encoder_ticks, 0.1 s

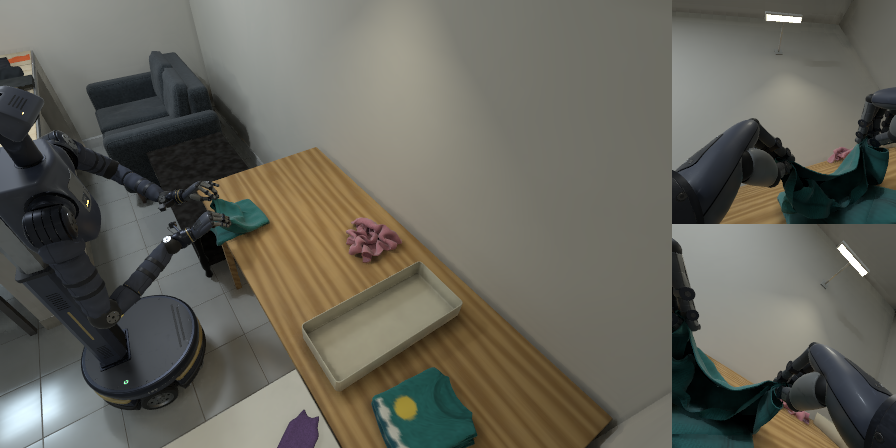R joints -2 17 -35 110 -82 -33 90, 537 -89 899, 89 7 -46, 46 4 89, 0, tips 15 40 124, 22 52 126, 2 47 125, -12 47 122, -27 49 110. L joints 18 41 -60 105 -97 -37 150, 528 74 898, 74 -58 -35, -46 -4 -89, 0, tips 13 -43 123, 22 -50 126, 3 -50 127, -12 -47 122, -28 -85 110. Torso joints 690. Base. Camera 439 -1228 1896, 33 64 -69, 89 -46 0
2021,2243,1651,3303,1110,1668,3070,0,15,40,124,22,52,126,2,47,125,-12,47,122,-27,49,110,2249,2519,1370,3238,942,1623,3758,0,13,-43,123,22,-50,126,3,-50,127,-12,-47,122,-28,-85,110,690,0,0,2048

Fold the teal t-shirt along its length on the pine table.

2013,2263,1617,3253,923,1621,3261,0,21,78,103,18,27,113,6,36,119,-12,47,122,-27,48,110,2247,2507,1334,3191,834,1553,3821,0,20,-78,103,18,-26,114,5,-36,119,-12,-48,122,-28,-86,110,690,0,0,2048
